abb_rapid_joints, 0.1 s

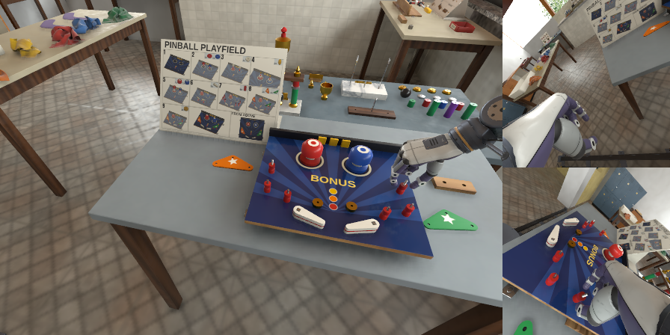R joints 24 88 -29 90 124 -69 -72, 449 -476 879, 2 1 -100, 43 90 1, 15, tips 15 26 124, 16 68 125, 6 43 73, -10 40 65, -22 39 59. L joints -34 70 65 127 84 -87 13, 379 443 1007, 0 0 -100, -99 10 0, 18, tips 15 -24 124, 15 -70 125, 6 -44 74, -10 -40 66, -21 -39 59. Torso joints 614. Base. Head -13 44. Camera 130 -18 1329, 70 -16 -70, -22 -98 0
T_ROB_R: MoveAbsJ [23.9,88.0,-28.9,90.2,123.6,-69.4,-71.8], vmax, fine, tool0;
T_ROB_R: g_MoveTo 14.8;
T_ROB_R: Set_thumb [15.3,25.5,123.9];
T_ROB_R: Set_index [15.7,68.0,125.2];
T_ROB_R: Set_middle [6.2,42.8,73.3];
T_ROB_R: Set_ring [-10.0,39.6,64.7];
T_ROB_R: Set_little [-21.7,39.1,59.5];
T_ROB_L: MoveAbsJ [-34.1,69.9,65.0,126.9,83.9,-87.1,13.5], vmax, fine, tool0;
T_ROB_L: g_MoveTo 18.3;
T_ROB_L: Set_thumb [14.8,-23.6,124.2];
T_ROB_L: Set_index [15.3,-70.0,125.5];
T_ROB_L: Set_middle [6.3,-43.9,73.8];
T_ROB_L: Set_ring [-9.5,-40.0,66.1];
T_ROB_L: Set_little [-21.2,-38.6,59.2];
Set_torso [613.8];
Set_base [0.0,0.0,0.0];
Set_head [-12.7,44.0];

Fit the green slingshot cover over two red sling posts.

T_ROB_R: MoveAbsJ [26.9,88.6,-26.3,90.6,123.2,-74.0,-68.4], vmax, fine, tool0;
T_ROB_R: g_MoveTo 15.2;
T_ROB_R: Set_thumb [15.4,25.6,124.0];
T_ROB_R: Set_index [15.6,67.2,125.2];
T_ROB_R: Set_middle [6.2,42.9,73.7];
T_ROB_R: Set_ring [-10.0,40.6,66.3];
T_ROB_R: Set_little [-21.5,39.6,59.6];
T_ROB_L: g_MoveTo 17.9;
T_ROB_L: Set_thumb [14.7,-23.7,124.2];
T_ROB_L: Set_index [14.6,-69.9,125.5];
T_ROB_L: Set_middle [6.2,-44.0,74.1];
T_ROB_L: Set_ring [-9.6,-40.0,66.2];
T_ROB_L: Set_little [-20.7,-38.7,58.6];
